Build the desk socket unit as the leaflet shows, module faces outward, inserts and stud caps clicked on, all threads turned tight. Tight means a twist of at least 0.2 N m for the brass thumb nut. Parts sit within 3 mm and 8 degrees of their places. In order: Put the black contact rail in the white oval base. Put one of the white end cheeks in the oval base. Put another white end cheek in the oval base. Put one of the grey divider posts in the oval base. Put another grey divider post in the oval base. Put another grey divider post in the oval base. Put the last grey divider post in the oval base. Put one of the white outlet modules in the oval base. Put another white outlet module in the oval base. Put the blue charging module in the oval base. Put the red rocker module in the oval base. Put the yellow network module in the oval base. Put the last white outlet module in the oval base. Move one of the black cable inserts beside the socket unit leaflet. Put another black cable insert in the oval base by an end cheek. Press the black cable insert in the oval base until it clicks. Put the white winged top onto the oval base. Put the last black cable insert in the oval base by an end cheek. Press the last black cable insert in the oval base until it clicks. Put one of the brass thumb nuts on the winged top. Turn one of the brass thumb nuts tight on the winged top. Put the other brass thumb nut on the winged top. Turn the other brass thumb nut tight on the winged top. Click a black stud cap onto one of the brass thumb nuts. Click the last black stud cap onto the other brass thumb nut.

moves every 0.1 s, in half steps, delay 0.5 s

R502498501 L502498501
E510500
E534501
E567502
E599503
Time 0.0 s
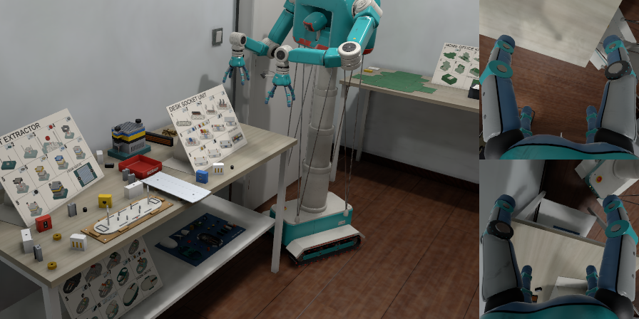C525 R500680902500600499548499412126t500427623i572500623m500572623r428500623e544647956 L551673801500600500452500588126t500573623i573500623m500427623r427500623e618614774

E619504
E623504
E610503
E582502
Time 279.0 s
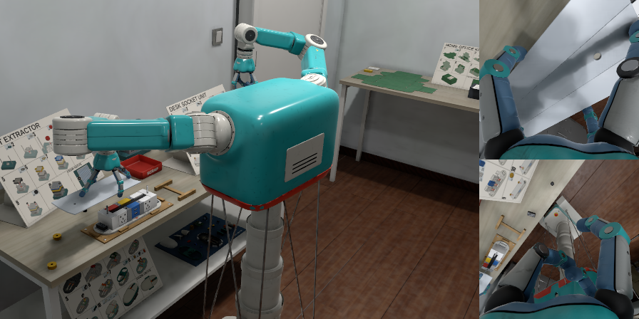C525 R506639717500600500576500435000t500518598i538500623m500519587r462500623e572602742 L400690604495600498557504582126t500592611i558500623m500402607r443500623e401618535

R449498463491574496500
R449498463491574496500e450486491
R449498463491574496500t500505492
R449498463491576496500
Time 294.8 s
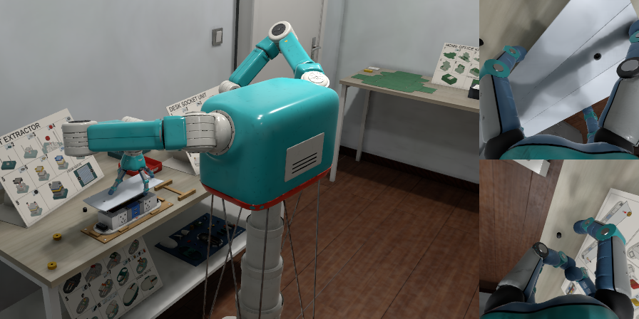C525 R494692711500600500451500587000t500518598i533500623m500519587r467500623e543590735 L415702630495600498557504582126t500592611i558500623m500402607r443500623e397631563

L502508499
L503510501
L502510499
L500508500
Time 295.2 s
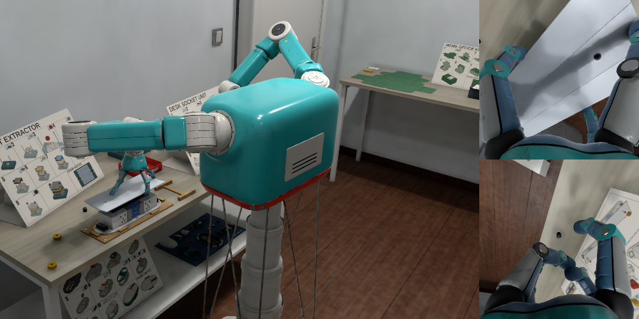C525 R494692711500600500451500587000t500518598i533500623m500519587r467500623e543590735 L416702629495600498557504582126t500592611i558500623m500402607r443500623e397631563

L502504499
hold
hold
hold
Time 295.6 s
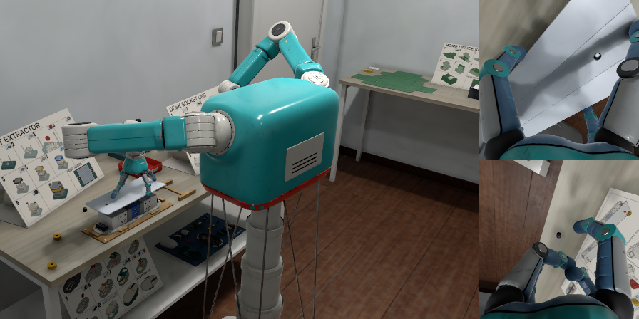C525 R494692711500600500451500587000t500518598i533500623m500519587r467500623e543590735 L417704628495600498557504582126t500592611i558500623m500402607r443500623e397633563

L500508500
L500522500
L502524499
L502518499
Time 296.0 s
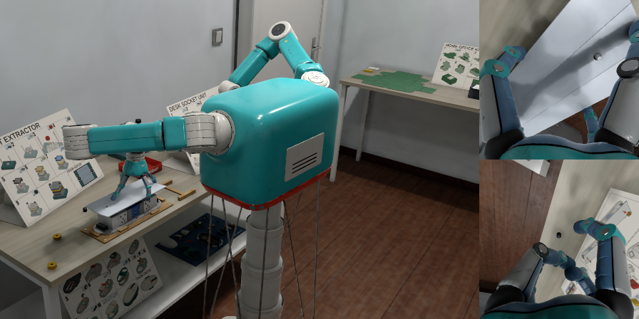C525 R494692711500600500451500587000t500518598i533500623m500519587r467500623e543590735 L417706628495600498557504582126t500592611i558500623m500402607r443500623e397634563

L502510499
hold
hold
Lt500505495i500500502r500500502
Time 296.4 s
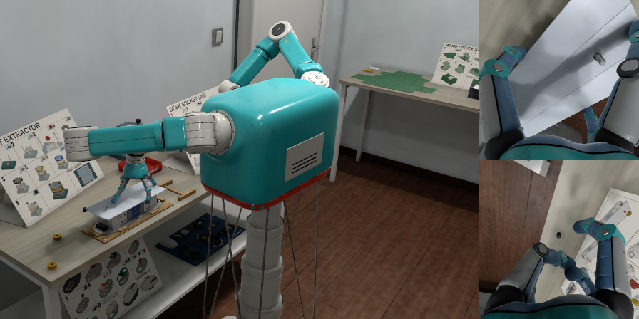C525 R494692711500600500451500587000t500518598i533500623m500519587r467500623e543590735 L417709628495600498557504582126t500592611i558500623m500402607r443500623e398635563

Li497500503r503500503
Li494500503r506500503
Li494500503r506500503
Li497500502r503500502
Lt500499500i500500501r500500501
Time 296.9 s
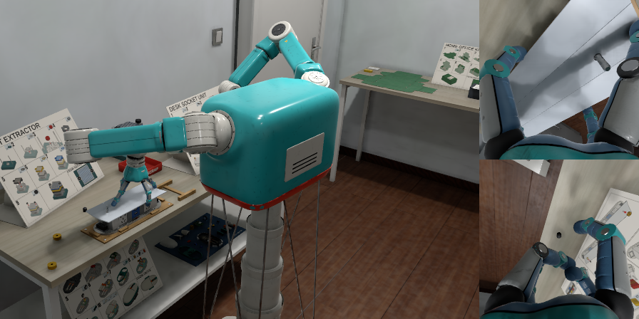C525 R494692711500600500451500587000t500518598i533500623m500519587r467500623e543590735 L417711628495600498557504582126t500592611i558500623m500402607r443500623e398637564

hold
hold
Lt500500501i514500496r486500496
Li516500495r484500495
L502498499
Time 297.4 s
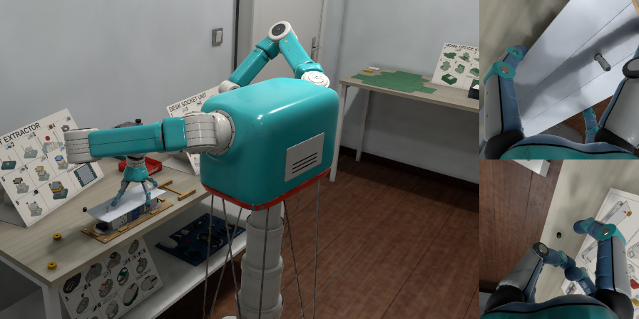C525 R494692711500600500451500587000t500518598i533500623m500519587r467500623e543590735 L417712628495600498557504582126t500597606i559500626m500402607r442500626e398637564

Lt500501499i506500498r494500499
L502496499i501500500r499500501
L502486499i499500501
L500472500t500501499
L500460500
L502452499
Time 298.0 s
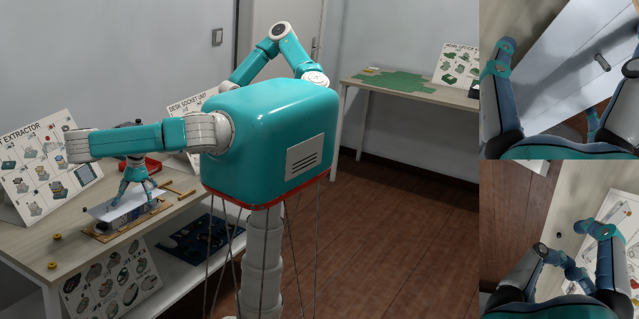C525 R494692711500600500451500587000t500518598i533500623m500519587r467500623e543590735 L417712628495600498557504582126t500596607i573500622m500402607r428500622e398637564

L502446499
L501450497
L501468497
hold
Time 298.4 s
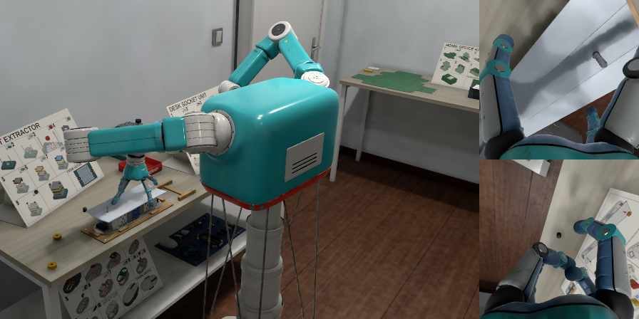C525 R494692711500600500451500587000t500518598i533500623m500519587r467500623e543590735 L417709628495600498557504582126t500598606i574500622m500402607r427500623e398636563

hold
L500498500
hold
Lt500497503m500504503
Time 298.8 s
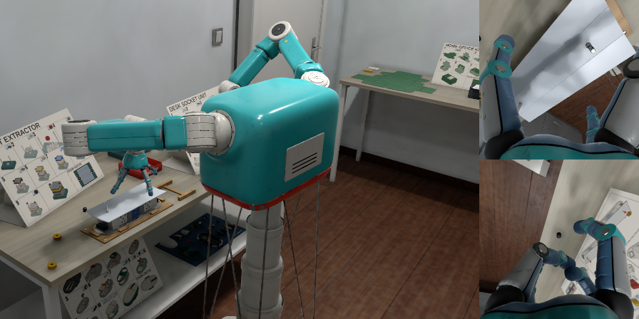C525 R494692711500600500451500587000t500518598i533500623m500519587r467500623e543590735 L417699628495600498557504582126t500598606i573500623m500402607r427500623e397630562

Lt500489509m500511509
Lt500481514m500519513
Lt500479514m500519511
Lt500485509m500513506
Lm500506502
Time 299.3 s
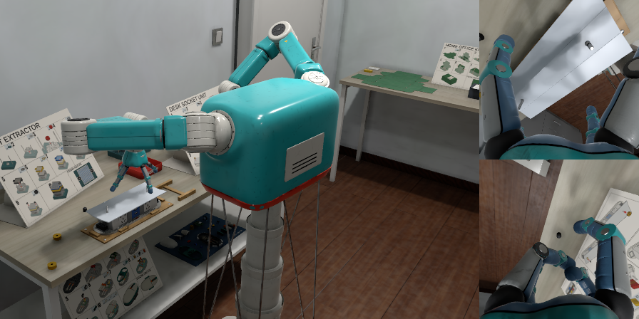C525 R494692711500600500451500587000t500518598i533500623m500519587r467500623e543590735 L417698628495600498557504582126t500598606i573500623m500402607r427500623e397629562

Lm500500499
Lm500498498
L498496497502496499500t500496500i495500500m500501497r504500500
L476490480502480499500t500488500i487500500m500508497r512500500
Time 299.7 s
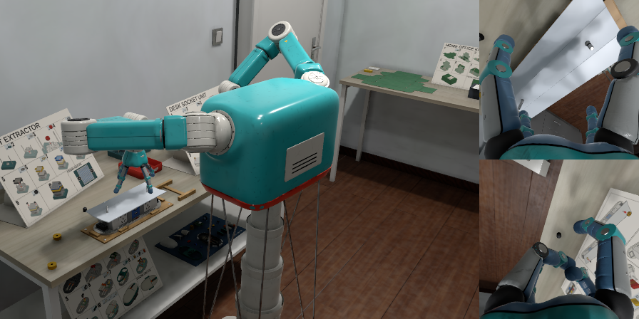C525 R494692711500600500451500587000t500518598i533500623m500519587r467500623e543590735 L417698628495600498557504582126t500581619i573500623m500422621r427500623e397629562

L450484458502460499500t500488500i488500500r512500500
L428478441503444501500t500490500i488500500m500505498r511500500
L416476430503434501500t500493500i488500500m500508499r511500500
L411482426502430499500t500495500i488500500m500510500r511500500
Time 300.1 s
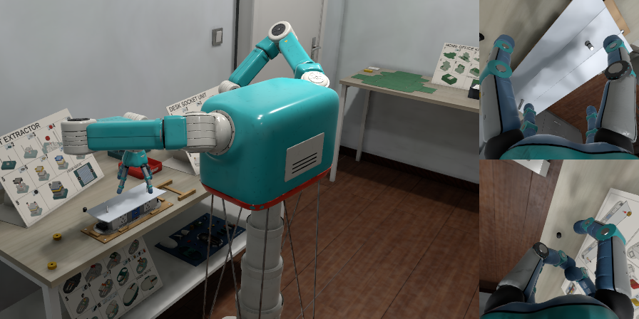C525 R494692711500600500451500587000t500518598i533500623m500519587r467500623e543590735 L417698628495600498557504582126t500573623i573500623m500431626r427500623e397629562

L411492426503430498500t500495500i488500500m500510500r511500500e515474434
L412506430503430498500t500494500i488500500m500511500r511500500
L413520429502428499500t500493500i488500500m500511500r511500500
L416534430502428499500t500492500i488500500m500511500r511500500
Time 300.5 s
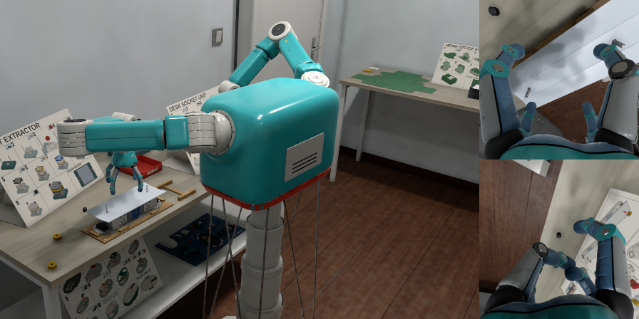C525 R494692711500600500451500587000t500518598i533500623m500519587r467500623e543590735 L407695621496600499533503594107t500560623i560500623m500440624r440500624e397626552

L417544431502430499500t500491500i488500500m500512500r512500500
L419550435500434500500t500492500i490500500m500512500r512500500
L427552439500442500500t500489500i495500500m500511500r506500500
L455552462500462500500t500488500i496500500m500506500r506500500
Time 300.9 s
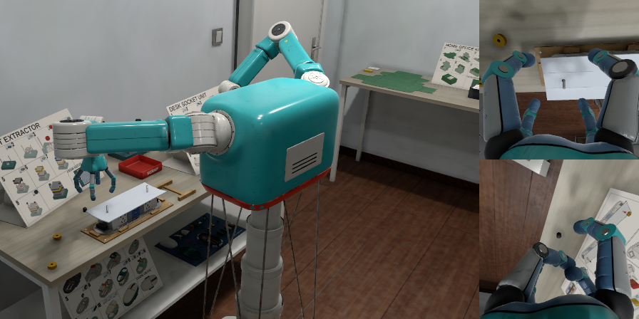C525 R494692711500600500451500587000t500518598i533500623m500519587r467500623e543590735 L387694605498600499481500598089t500553623i546500623m500451624r453500624e401621537

L485548483500482500500i499500500r502500500
L501528497t500493498i487500496m500513496r513500496
Lt500497500i499500500m500502500r501500500
L500498500t500493498i491500497m500510497r509500497
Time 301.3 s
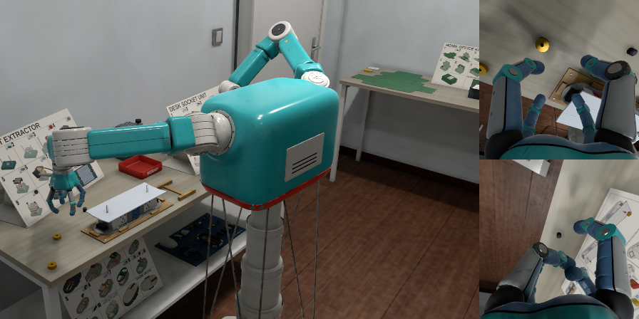C525 R494692711500600500451500587000t500518598i533500623m500519587r467500623e543590735 L369703591500600500434500575065t500543623i532500623m500464624r466500624e402624532

Lt500499500i505500501m500496501r496500501
Lt500500501i504500501r496500501
L502500499500498500500
L503516498501488502500
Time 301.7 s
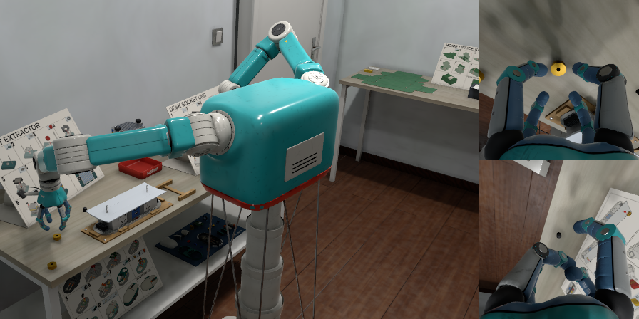C525 R494692711500600500451500587000t500518598i533500623m500519587r467500623e543590735 L363713586501600500421500561045t500531623i527500623m500472623r473500623e402629533

L502534496499480503500
L501534497498484501500
L499526498m500499500
L502520499
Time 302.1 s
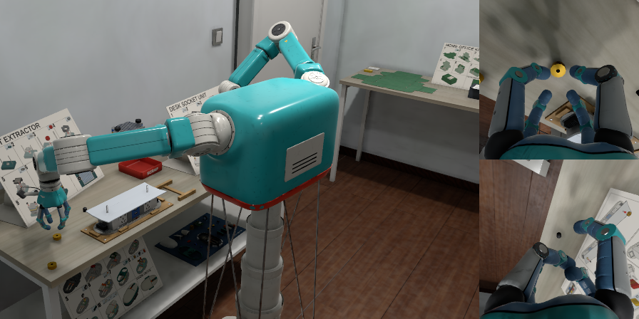C525 R494692711500600500451500587000t500518598i533500623m500519587r467500623e543590735 L363713586500600500421500562039t500528623i525500622m500475622r475500622e402630533

L502516499
L501508497
L502502499
hold
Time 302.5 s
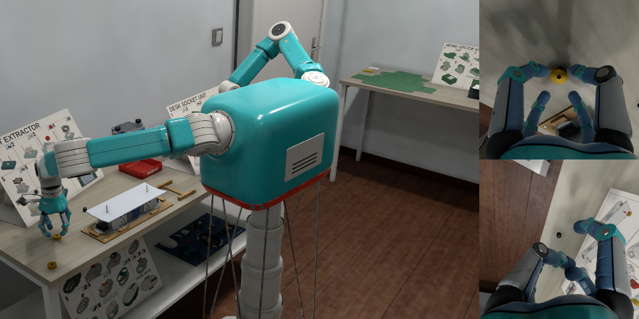C525 R494692711500600500451500587000t500518598i533500623m500519587r467500623e543590735 L363719585499600499415500553043t500528624i528500623m500473623r472500623e402633534

hold
Lt500490499i492500500m500508500r509500500
Lt500487499i489500500m500512500r512500500
Lt500488500i488500500m500512500r512500500
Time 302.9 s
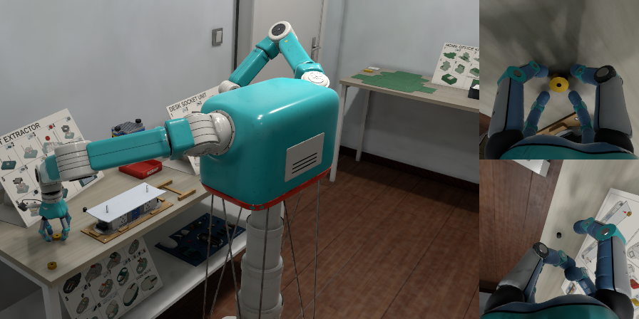C525 R494692711500600500451500587000t500518598i533500623m500519587r467500623e543590735 L363723585499600499415500553043t500528624i528500623m500472623r472500623e402635535

Lt500496498i493500497m500507497r507500497
Lt500486493i480500489m500521489r521500488
Lt500477484i469500477m500532477r532500476
Lt500475483i466500475m500534474r535500473
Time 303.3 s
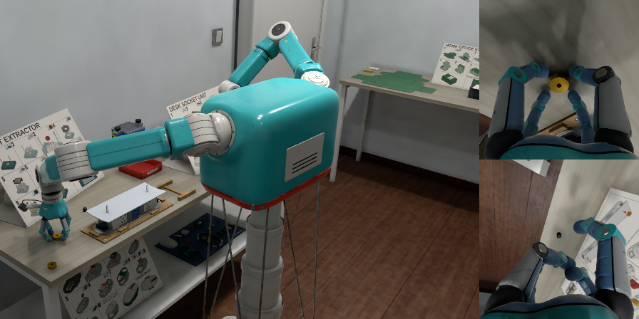C525 R494692711500600500451500587000t500518598i533500623m500519587r467500623e543590735 L363723585499600499415500553035t500523623i525500623m500475623r475500624e402635535

Lt500474482i466500473m500535472r535500472
Lt500480487i472500481m500529480r529500480
Lt500482489i474500484m500527483r527500483
hold
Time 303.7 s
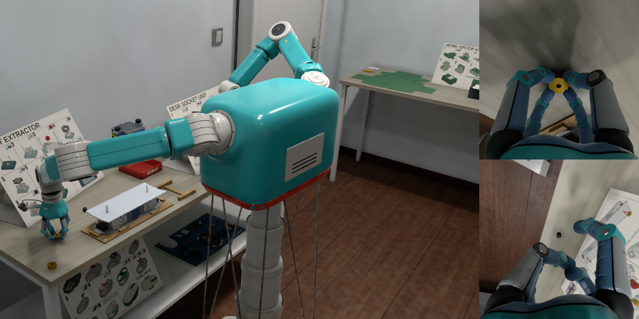C525 R494692711500600500451500587000t500518598i533500623m500519587r467500623e543590735 L363723585499600499415500553020t500516622i517500622m500483622r483500622e402635535

hold
L500474500
L505448504500496500500
L526428524500482500500e499456491
L551418544502470499500
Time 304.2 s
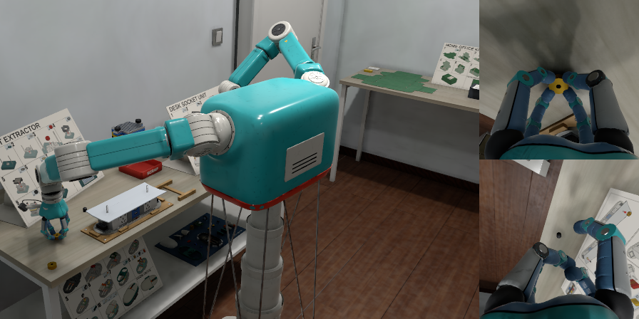C525 R494692711500600500451500587000t500518598i533500623m500519587r467500623e543590735 L363723585499600499415500553019t500515622i516500621m500483622r484500622e402635535

L565418559502460499500
L572424566500454500500t500480488i472500482m500529481r529500481
L576426568500452500500t500477485i469500478m500532477r532500477
L577428570500452500500t500475483i466500474m500535473r535500473
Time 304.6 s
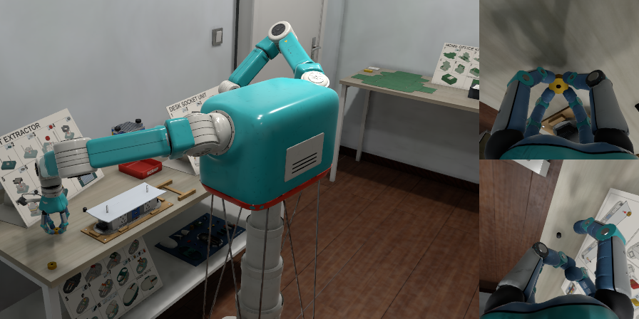C525 R494692711500600500451500587000t500518598i533500623m500519587r467500623e543590735 L364716586499600499414500550019t500515622i516500622m500483622r484500622e402632534

L580438573499450498500t500474481i465500472m500536471r536500471
L584450575501450497500
L589468579502450499500t500475482i466500473m500535472r535500472e484502564
L591486582500448500500e484512581
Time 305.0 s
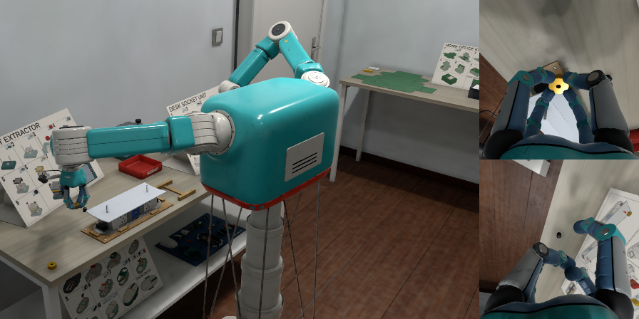C525 R494692711500600500452500587000t500518598i533500623m500519587r467500623e543590735 L378700599499600500402499522019t500515622i516500622m500483622r484500622e402624534

L591504582500450500500e488524590
L591514582501452497500e494528596
L590520581501452497500
L584522575500456500500
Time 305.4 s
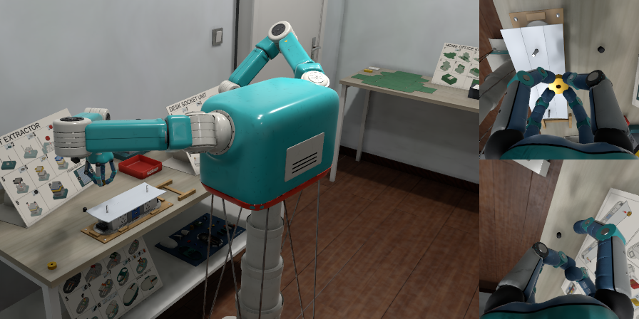C525 R494692711500600500452500587000t500518598i533500623m500519587r467500623e543590735 L396688615500600500401500486019t500515621i516500621m500483622r484500622e399622542

L557534547500470500500t500476484i468500476m500533475r533500475
L524542520502486499500t500479486i471500480m500531479r530500479
L507530503t500482489i475500484m500527483r526500483
hold
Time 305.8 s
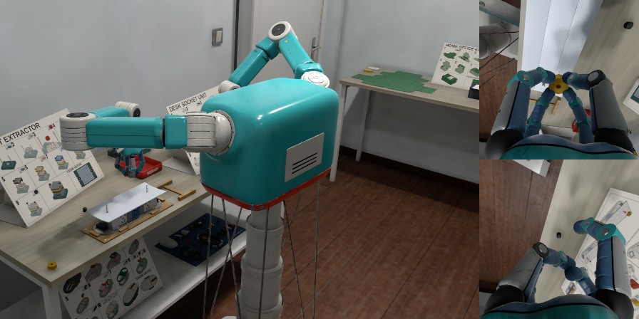C525 R494692711500600500451500587000t500518598i533500623m500519587r467500623e543590735 L416690633500600500413500451019t500515621i516500621m500483622r484500622e397626561

L502498499
hold
L500498496
L498502489
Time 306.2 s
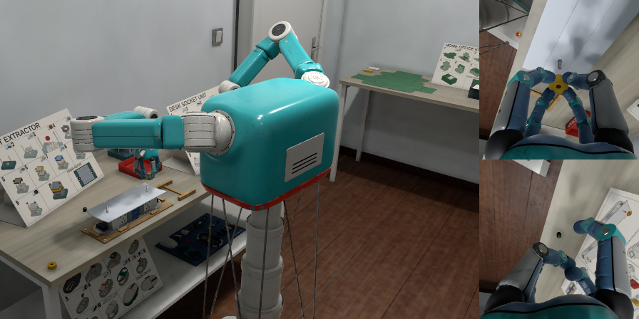C525 R494692711500600500451500587000t500518598i533500623m500519587r467500623e543590735 L425698642501600500423500436019t500515621i516500621m500483622r484500622e398633576

L498508485501500502500
L499512487
L499512494
L500512500
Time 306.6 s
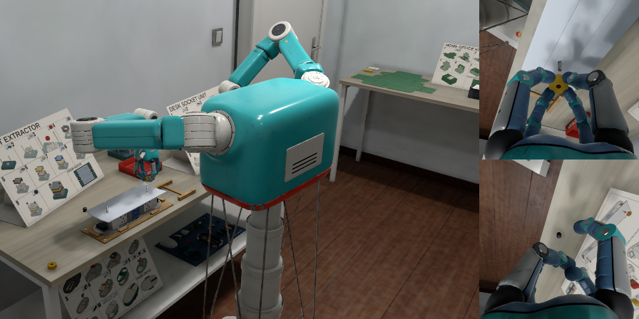C525 R494692711500600500451500587000t500518598i533500623m500519587r467500623e543590735 L425698642500600500423501436019t500515622i516500622m500483622r484500622e399634576

L503512501
L502508499
hold
hold
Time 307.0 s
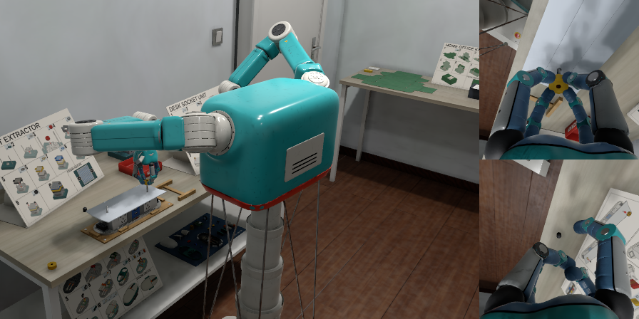C525 R494692711500600500451500587000t500518598i533500623m500519587r467500623e543590735 L425701640500600501423500436019t500515622i516500622m500483622r484500622e398635573

L502496499
L502498499
L502510499499500498500
L502520499
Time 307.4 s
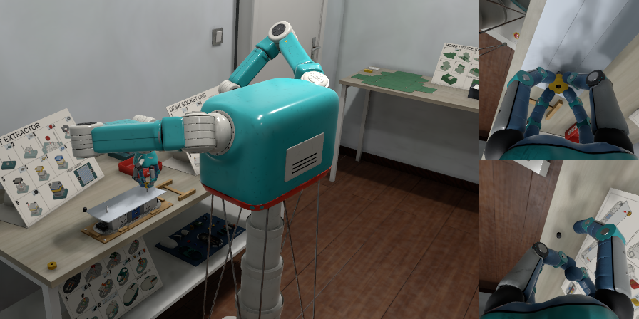C525 R494692711500600500451500587000t500518598i533500623m500519587r467500623e543590735 L425703640500600501423500436019t500515622i516500622m500483622r484500622e399636573

L502518499499500498500
L502508499499504498500
L502502499502528499500
L502500499502556499500t500480487i473501482m500529480r528501481
L502500499502584499500t500477485i469501478m500532477r531501478
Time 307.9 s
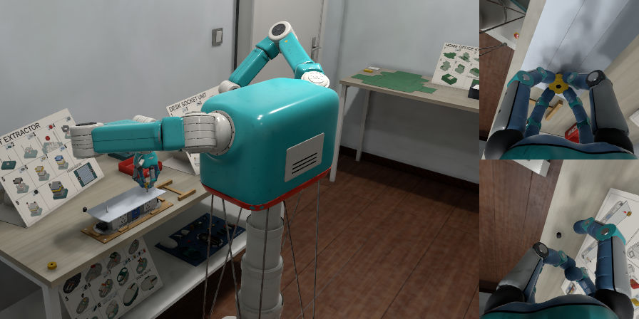C525 R494692711500600500451500587000t500518598i533500623m500519587r467500623e543590735 L425704640500600500423500436019t500515622i516500622m500483622r484500622e399637574

L502500499503604501500t500475482i467501474m500535472r534500473e498480508
L502500499503612501500t500474481i465500472m500536470r536500471
L503500498501612502500r535500472
L502500496503612501500t500476484i468501477m500533475r533501476
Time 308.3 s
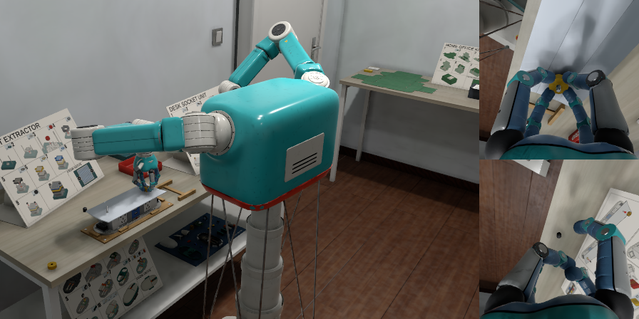C525 R494692711500600500451500587000t500518598i533500623m500519587r467500623e543590735 L425707640501600500418501443019t500515621i516500622m500483622r484500622e399638574

L502500496502614499500t500474481i465500472m500536470r536500471
L502500496500612500500
L501500497501612502500
L501498497503612501500
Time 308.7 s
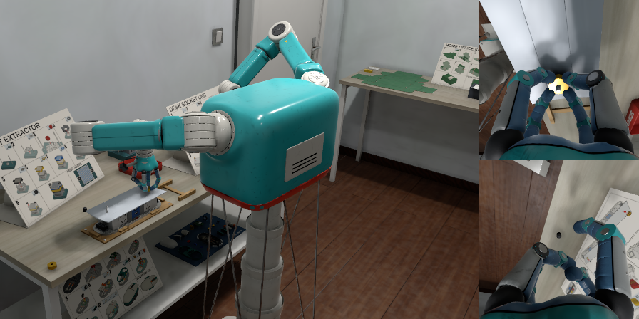C525 R494692711500600500451500587000t500518598i533500623m500519587r467500623e543590735 L425707640501600500401501510019t500515621i516500621m500483622r484500622e399635575

L501498497502612499500
L500500496502612499500e500482507
L500500496503614501500
L500498496503612501500
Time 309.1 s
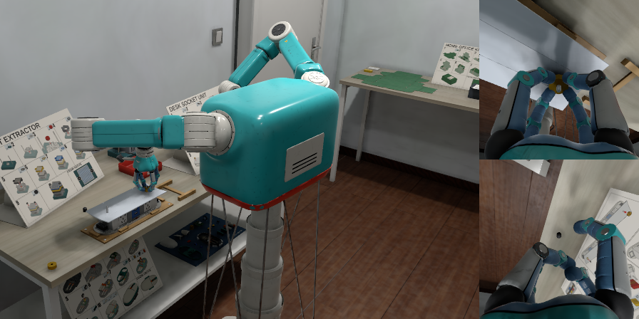C525 R494692711500600500451500587000t500518598i533500623m500519587r467500623e543590735 L425707640501600500441501581018t500515621i516500621m500483622r484500622e398633576

L500498496501612502500
L498500497501612502500
L499498498502614499500
L499498498502612499500
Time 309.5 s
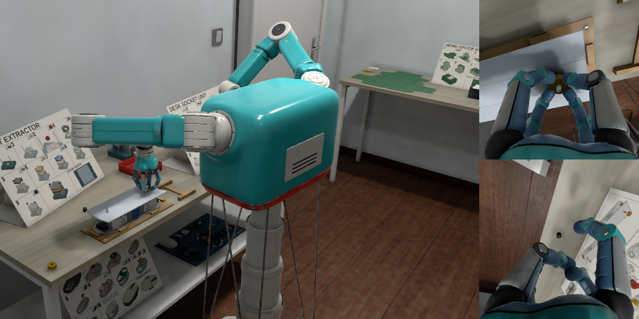C525 R494692711500600500451500587000t500518598i533500623m500519587r467500623e543590735 L425707640502600500520499598018t500515621i516500621m500483621r484500622e398630577

L499500498503612501500
L499498498503612501500
L499498498503612501500
L500498500503612501500e500488504
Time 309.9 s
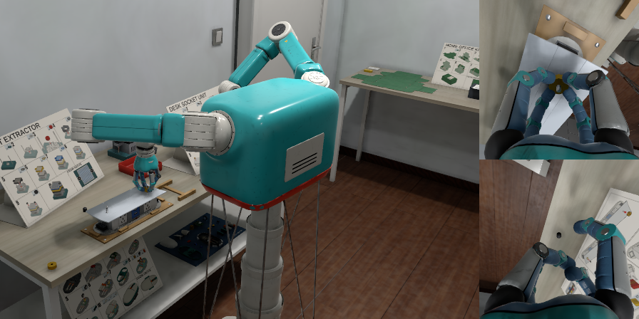C525 R494692711500600500451500587000t500518598i533500623m500519587r467500623e543590735 L425707640501600500587499550018t500515621i516500621m500483621r484500622e398628578

L500498500501614502500
L500498500500612500500
L500498500502612499500t500476483i468501476m499533475r533501475
L500498500502614499500t500474480i465501472m499536470r536501471
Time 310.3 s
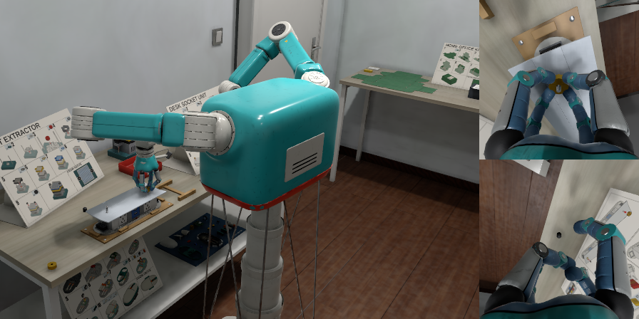C525 R494692711500600500451500587000t500518598i533500623m500519587r467500623e543590735 L425707640501600500595499469018t500515621i516500621m500483621r484500622e398626578

L500498500503606501500
L500498500503566501500t500475483i467501476m499534474r534501475
Lt500479487i472501482m499529480r529501481
Lt500477484i469501478m499533476r532501477
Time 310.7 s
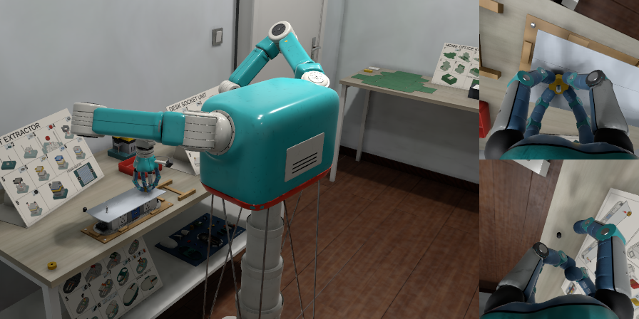C525 R494692711500600500452500587000t500518598i533500623m500519587r467500623e543590735 L425707640501600500541499409018t500515621i516500621m500483621r484500622e398624579

Lt500474481i466501473m499535472r535501473
Lt500479486i471501480m500530479r529501480
Lt500492496i489500495m500511495r511500495
L503500501500498500500t500501500i501500500m500499500r499500500
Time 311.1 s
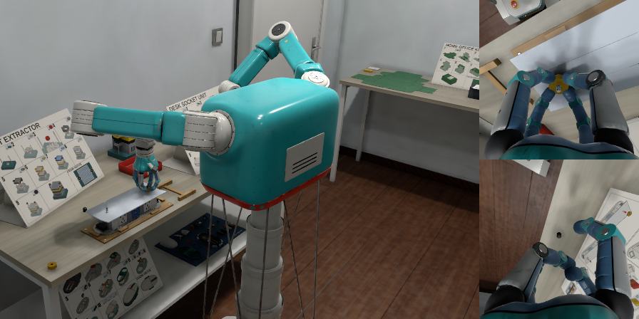C525 R494692711500600500451500587000t500518598i533500623m500519587r467500623e543590735 L425707640501600500472501404018t500515621i516500621m500483621r484500622e398623579

L502500499500488500500t500502500i502500500m500498500r498500500
L502500499499474498500t500503500i503500500m500497500r497500500e501496506
L502500499497438499500
L502498499498402501500m500498500
L502496499498386501500t500501500i501500500m500499500r499500500
L501496497497382499500t500501500i501500500r498500500
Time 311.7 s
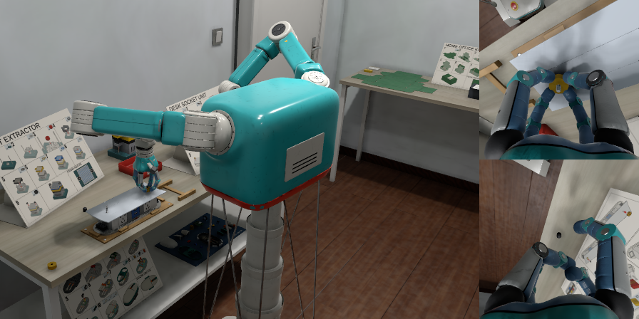C525 R494692711500600500451500587000t500518598i533500623m500519587r467500623e543590735 L425707640501600500471501404021t500516622i517500622m500482622r483500622e398623579

L502498499497380499500t500502500i502500500m500499500
L502498499498380501500t500503501i502500501m500498501r498500501
L502496499498382501500i502500501r498500501
L501496497500382500500t500502501i502500501m500498501e501508497
